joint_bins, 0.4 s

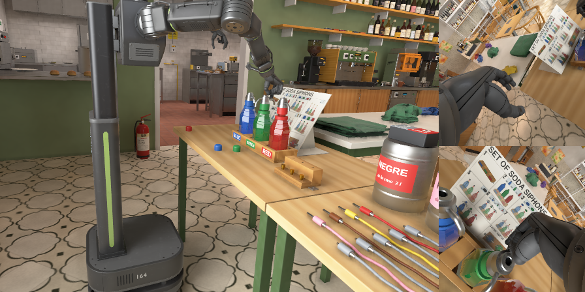R joints 100 52 -120 101 58 -41 58, 580 -230 979, 0 0 -100, 99 17 0, 0, tips 17 37 67, 15 38 104, 5 36 62, -9 34 56, -19 32 50. L joints 124 66 -110 99 102 -62 6, 544 300 1204, 0 -1 -100, -90 44 0, 44, tips 13 -11 104, 20 -68 106, 6 -67 105, -9 -34 56, -18 -33 50. Torso joints 791. Base. Camera -160 -1330 1123, 40 88 -28, 92 -40 5

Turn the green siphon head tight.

135 159 121 149 124 130 117 0 128 128 128 128 130 129 128 128 128 128 128 128 128 128 128 128 128 128 128 128 128 128 140 128 128 128 128 128 128 128 128 128 128 128 128 128 128 128 128 128 128 128
